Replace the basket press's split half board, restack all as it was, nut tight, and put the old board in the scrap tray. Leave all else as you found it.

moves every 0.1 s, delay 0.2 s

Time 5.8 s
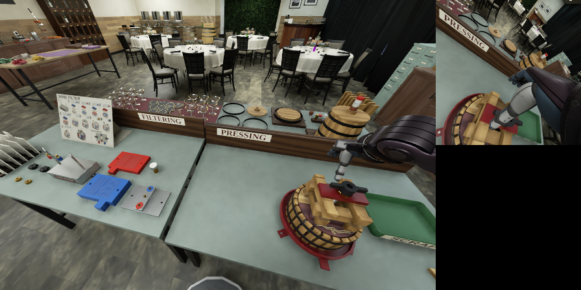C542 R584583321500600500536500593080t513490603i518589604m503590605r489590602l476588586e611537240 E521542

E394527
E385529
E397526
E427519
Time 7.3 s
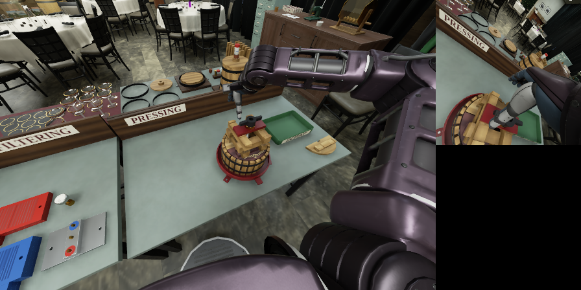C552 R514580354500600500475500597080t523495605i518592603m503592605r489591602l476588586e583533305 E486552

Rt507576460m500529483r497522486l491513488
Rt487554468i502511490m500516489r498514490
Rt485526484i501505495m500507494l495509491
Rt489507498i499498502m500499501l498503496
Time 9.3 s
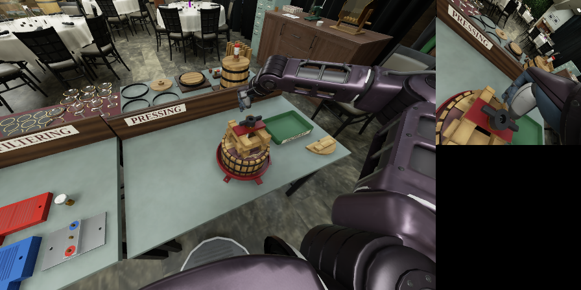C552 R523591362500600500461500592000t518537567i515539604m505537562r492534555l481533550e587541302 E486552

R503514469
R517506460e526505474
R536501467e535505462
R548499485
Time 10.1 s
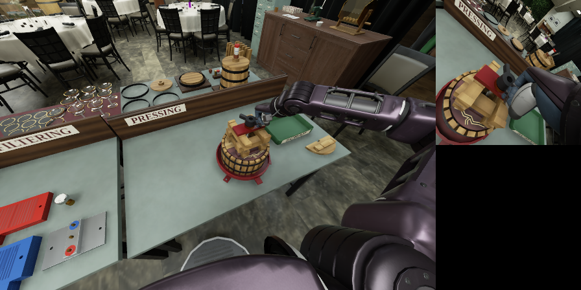C552 R539598353500600500460499592000t518537567i515539604m505537562r492534555l481533550e600546289 E486552

R461499535
R448499513i499503501e468490531
R451498484i499503501
R463498462i499503501
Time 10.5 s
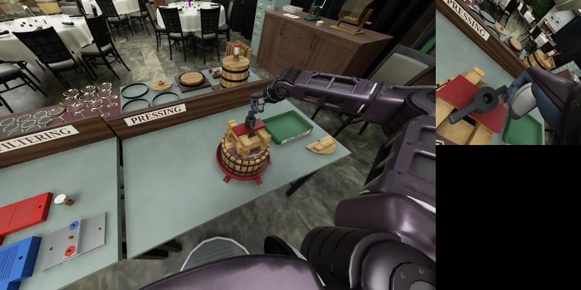C552 R531598368500600500460500592000t518537567i515539604m505537562r492534555l481533550e589543301 E486552

R489499449
R513498448
R536498464
R549499486i500498499
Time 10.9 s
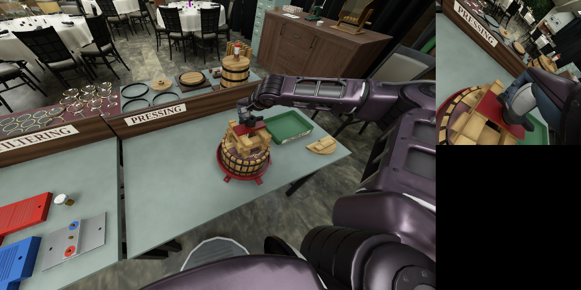C552 R525597353500600501460499592000t518537567i514544606m505537562r492534555l481533550e593543298 E486552

R548500513i500497499
R536499535e503500496
R511499548i500498499e485491519
R486500550i500498499
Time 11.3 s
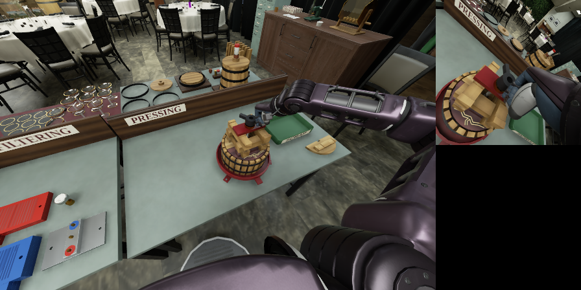C552 R541597355500600500460500592000t518537567i514540604m505537562r492534555l481533550e600546289 E486552

R463499536
R449499515
R450499486
R461499463
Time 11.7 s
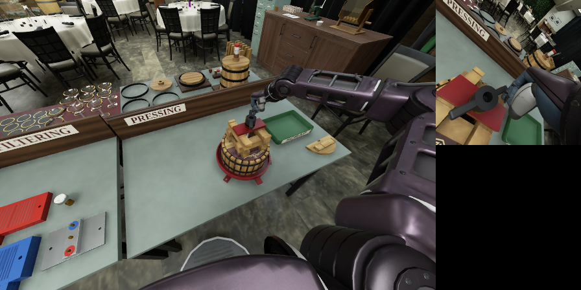C552 R531596368500600500460500592000t518537567i515536603m505537562r492534555l481533550e589542301 E486552

R487498450i499502501
R512498448i499502501
R535499463
R549499484i500499500e534509460
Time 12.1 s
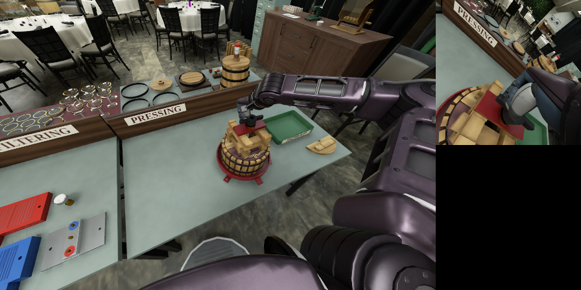C552 R523596356500600501460499592000t518537567i514541605m505537562r492534555l481533550e589542301 E486552

R548499512i500498499e520504474
R536499535i500498499
R512500548i500499500
R487499551i500501500
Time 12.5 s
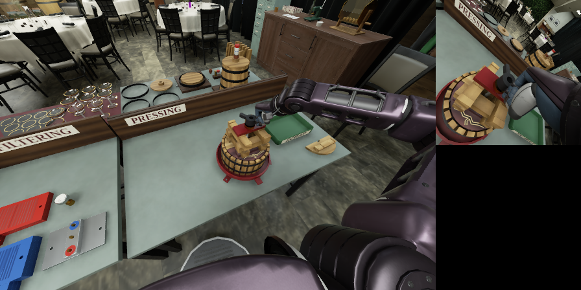C552 R541596355500600500460500592000t518537567i515538604m505537562r492534555l481533550e600545289 E486552

R463499537
R448499516i499503501
R450499487i499502501e480492518
R461499463
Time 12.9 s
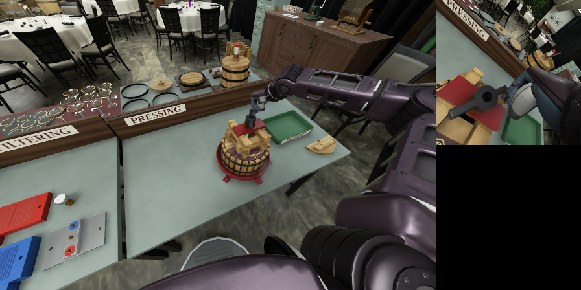C552 R531596368500600500460500592000t518537567i515538603m505537562r492534555l481533550e589542301 E486552

R486498450i500501500
R511498448i500501500
R535498463
R549499483
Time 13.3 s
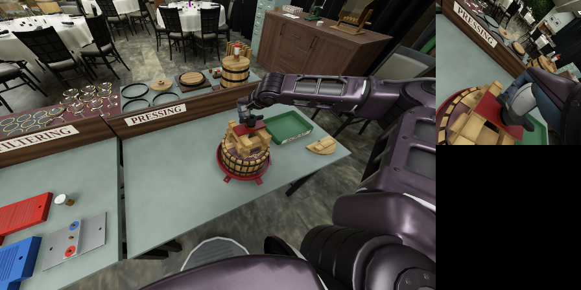C552 R524596354500600501460499592000t518537567i514542605m505537562r492534555l481533550e592542298 E486552

R548499510
R538499533i500498499
R513499548i500498499e486492518
R488500552i499503501
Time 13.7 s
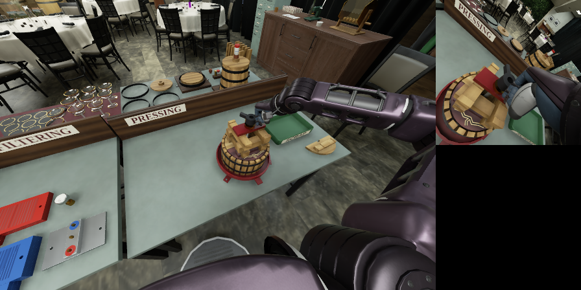C552 R539595352500600501460499592000t518537567i514541605m505537562r492534555l481533550e600545289 E486552

R464500538
R449500517i499504501
R450499488
R462499465i500497499
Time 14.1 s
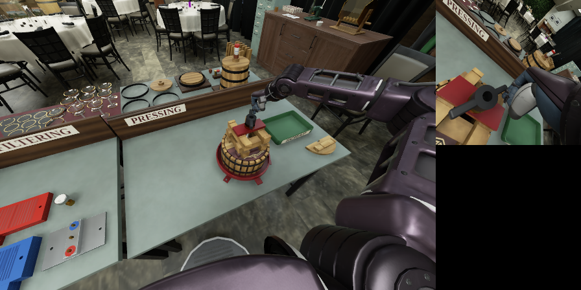C552 R534596368500600500460500592000t518537567i514541604m505537562r492534555l481533550e592542298 E486552

R482499457i501495499e508497492
R499498462i501494498
R505491481i501494498
R501482498i501495498
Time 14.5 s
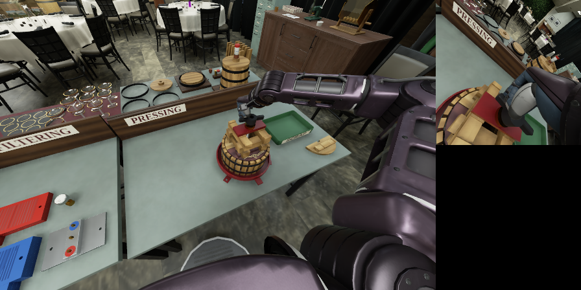C552 R522595357500600501460500592000t518537567i514540605m505537562r492534555l481533550e589541302 E486552

R499478509500496500500i501497498
R502483510500491500500i500499500
R508490507500488500500i499502501
R512496503500487500500i499503502
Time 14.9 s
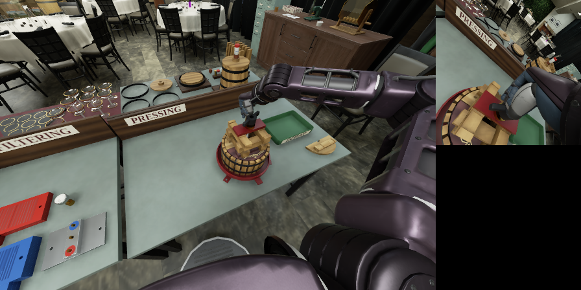C552 R524589357500600500456500590000t518537567i516535602m505537562r492534555l481533550e591539299 E486552

R513499502500487500500i499503501
R512500501500487500500
R511500501500489500500i500502501
R509500501500490500500
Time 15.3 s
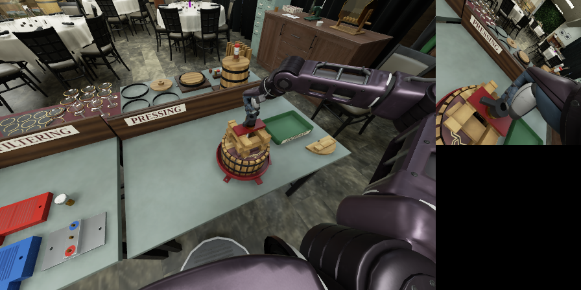C552 R528588358500600500443500582000t518537567i515538604m505537562r492534555l481533550e593540297 E486552

R506500500500493500500
R503500500
R500500499
hold
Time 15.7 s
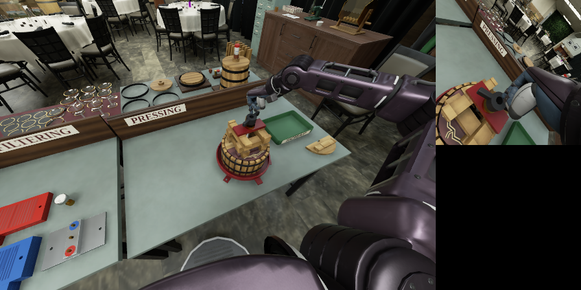C552 R531588359500600500434500575000t518537567i515540605m505537562r492534555l481533550e595541295 E486552

hold
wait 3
R498499498
hold
hold
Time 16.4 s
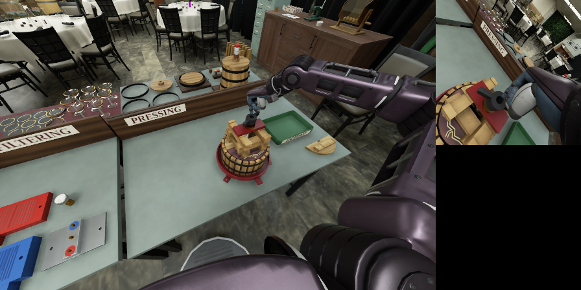C552 R531588359500600500434500575000t518537567i515540605m505537562r492534555l481533550e595541295 E486552

hold
Rt500500501i499501500
Rt499500509i499510503m500500506
Rt498490528i500523504m499507523
Rt496468536i502538503m499529539l501500500
Rt496457527i504537499m500549536
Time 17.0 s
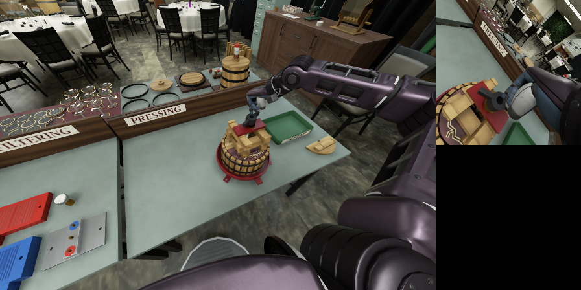C552 R531588359500600500434500575000t518537569i514540605m505537563r492534555l481533550e595541295 E486552

Rt497462511i504526497m501540521
Rt499477500i504518496m501526504
Rt499490498m501512499
hold
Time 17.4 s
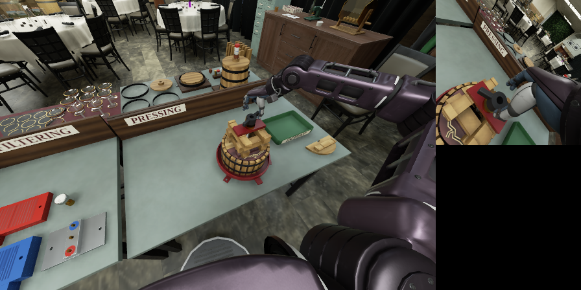C552 R531588359500600500434500575071t513495605i518579607m505580606r492534555l482533550e595541295 E486552

hold
R499501499500499499500t500501500i501500500m500498500
R500507499500496499500t500512501i500488500m500487500
R500515499500493500500t500514501
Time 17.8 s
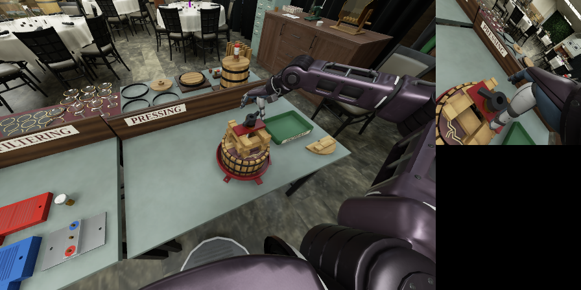C552 R531588359500600500434500575080t513489603i520588605m505589605r492534555l482533550e595541295 E486552

R500521500500493500500t500515501i500490500m500488500
R500521500500495500500t500510500m500495500
R499514499i500495500m500495500
R499506499i500496500m500495500
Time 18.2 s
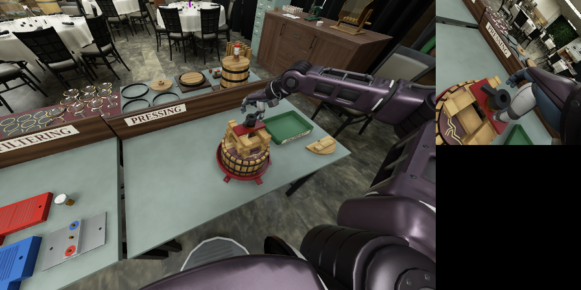C552 R531593359500600500429500570060t513503604i520576605m505576605r492534555l482533550e595543296 E486552

Ri500496500m500496500e500496499
Rt500504500i500499500m500499500
Rt500512499i500496500m500496499r500500498l500500498
Rt500501500i500499500m500499500r499500500l501500500
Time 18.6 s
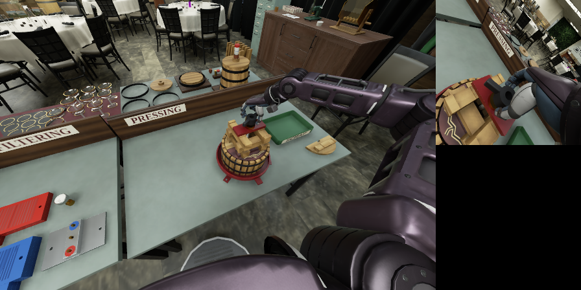C552 R531597359500600500427500569050t513508604i520571605m505570605r492534555l482533550e595544296 E486552

Rt500497500
Rt500495500m500502501r500500501l500500501
hold
Rt500499500
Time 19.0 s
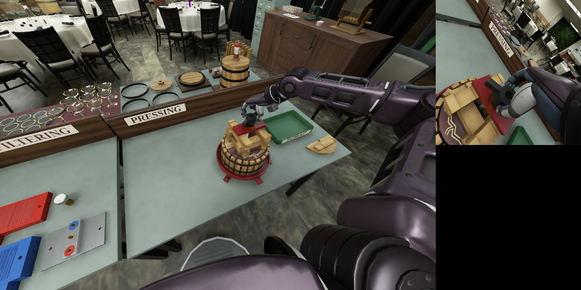C552 R531596359500600500427500569045t513511604i520569606m505569605r491534555l482533550e594543296 E486552

hold
Rt500506500i500495500m500495500
hold
Ri500495500m500495500
Rt500501500i500495500m500494500
Rt500499500i500495500m500494500
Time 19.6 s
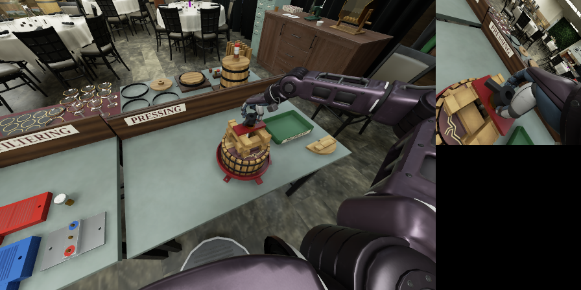C552 R531596359500600500427500569041t513512604i520566606m505567606r492534555l482533550e594543296 E486552

Ri500494500m500494500
Ri500494500m500494500
Rt500506500i500497500m500497499
Rt501517497i499494498m500494497r500500498l500500498
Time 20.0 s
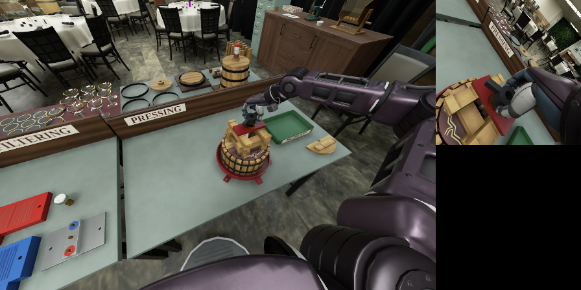C552 R531596359500600500427500569036t512512604i520560606m505560606r492534555l482533550e594543296 E486552

Rt502527494i499490497m499490496l501500498
Rt503528492i498488496m499488495r500500497
Rt503528492i498485496m499486495l501501498
Rt502520496i499489497m500490497r500500498
Rt502519496r500500498l500500498
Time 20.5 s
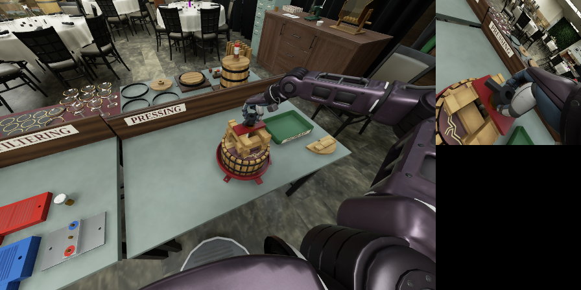C552 R531596359500600500427500569031t512515604i520559605m505559605r492534553l482533548e594543296 E486552

Rr500500498l500500498
Rr500500498
hold
Rr500500498l500500498
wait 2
R499498498500498500500r499501499l500501499
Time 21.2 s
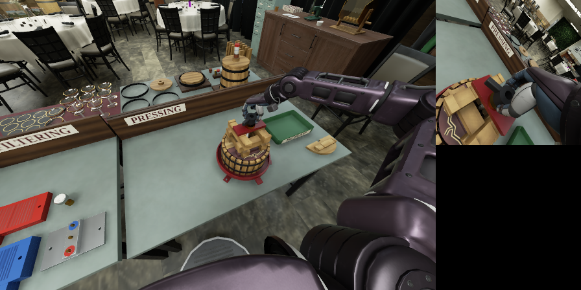C552 R531596359500600500427500569031t512515604i521559605m505558605r492534549l482534544e594543296 E486552

R499497498500496500500
R499496499500494500500
R499495499501494500500t502523494i498488497m500489496r500501499
R499493499501494500500t502525493i498487496m500488495
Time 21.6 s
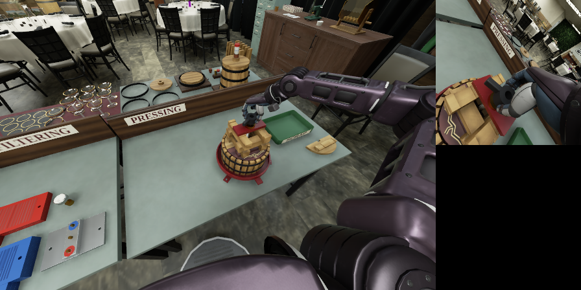C552 R531596359500600499425500566031t512515604i521559605m505558605r491535548l482535543e594543296 E486552

R499492498501495500500t502528492i498485496m500487495r500501499
R499492499500496500500
R499493499500497500500
R499494499r500501500
